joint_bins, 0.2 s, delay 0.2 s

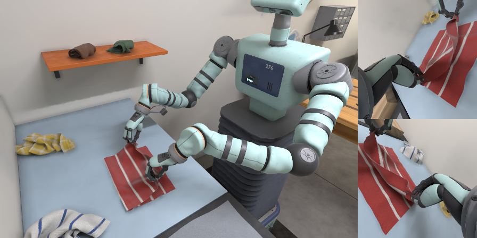R joints 40 13 -5 92 44 -93 30, 606 -158 877, 10 3 -99, 95 28 11, 0, tips 14 35 102, 18 48 104, 4 49 104. L joints 61 31 -47 81 60 -67 43, 622 56 876, 10 -5 -99, -87 48 -11, 0, tips 13 -35 103, 18 -47 105, 3 -45 104. Torso joints 235. Base. Camera 854 492 1414, -49 -69 -53, -82 56 3

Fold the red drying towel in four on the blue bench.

127 127 127 128 128 124 130 0 128 128 128 128 128 128 128 128 128 128 128 127 128 131 125 128 0 128 128 128 128 128 128 128 128 128 128 128 128 128
